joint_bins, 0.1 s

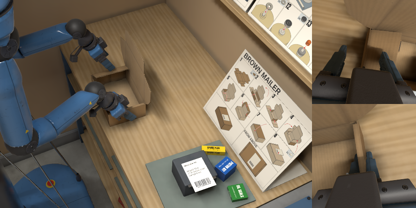R joints -27 -11 96 -20 -57 38, 456 -92 26, 56 -3 -83, -6 -100 0, 13. L joints -14 -11 115 -6 -77 12, 458 144 117, 47 -1 -88, -4 -100 -1, 74. Torso joints 831. Base. Camera 95 -1051 1255, 29 59 -75, 90 -43 1

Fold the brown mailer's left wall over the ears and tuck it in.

128 128 128 128 128 128 12 123 129 121 126 132 133 203 128 128 128 128
